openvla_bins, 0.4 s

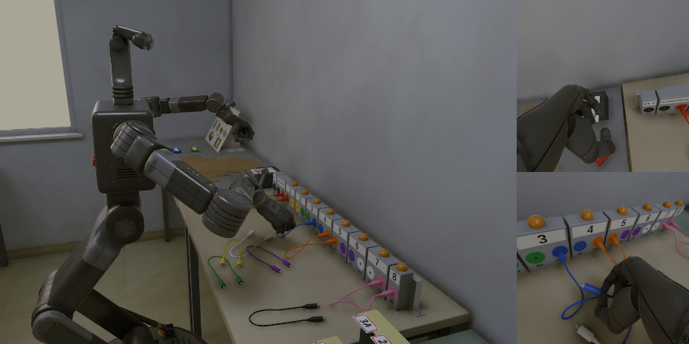R 85 195 1370, 16 75 65, 87 20 -44, 0, tips 17 38 106, 19 54 108, 7 45 63, -10 43 56, -22 41 51. L -61 -132 1816, 19 98 5, -78 18 -60, 13, tips 17 -27 107, 18 -67 108, 6 -43 74, -10 -41 66, -22 -39 59. Base. Camera 652, 1 -95 -30

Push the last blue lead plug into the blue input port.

155 135 130 129 219 161 0 128 128 128 128 128 128 128 128 128 128 128 128 128 128 128 128 128 128 128 128 128 35 128 128 128 128 128 128 128 128 128 128 128 128 128 128 128 128 128 128
